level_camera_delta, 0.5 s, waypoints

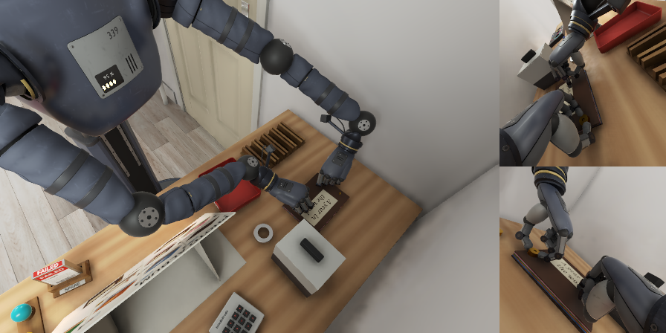R 193 722 351, 48 85 -21, 77 -52 -37, 0, tips 21 44 80, 17 51 125, 6 44 75, -10 40 66, -22 39 60. L 268 729 450, 0 100 0, 60 0 80, 7, tips 24 -32 107, 18 -62 109, 6 -45 63, -10 -43 56, -22 -42 50. Base. Camera 743, 3 82 57, 100 -3 0

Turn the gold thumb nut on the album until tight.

R498518495499500503500t500500500i500497498m500500500r500500500l500500500 L499504501501501501502t500503500i500498500m500501501r500500500l501501501 B500500500
